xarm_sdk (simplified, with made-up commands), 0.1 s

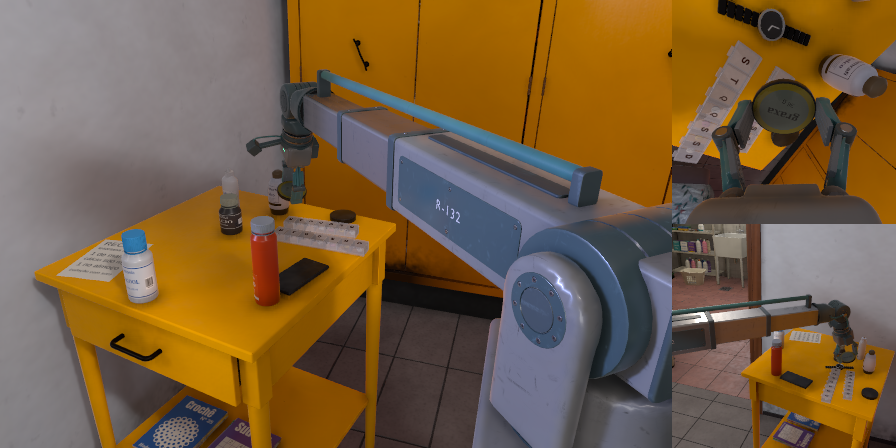R 620 -647 111, 23 -25 -94, 59 -74 34, 66. Base. Camera 147 419 548, 30 -86 -41, -95 -32 0
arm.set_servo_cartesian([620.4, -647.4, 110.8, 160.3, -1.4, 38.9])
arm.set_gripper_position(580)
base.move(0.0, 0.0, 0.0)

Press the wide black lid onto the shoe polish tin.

arm.set_servo_cartesian([578.1, -710.4, 109.4, 171.0, 0.8, 42.8])
arm.set_gripper_position(494)
base.move(0.0, -0.1, 0.0)
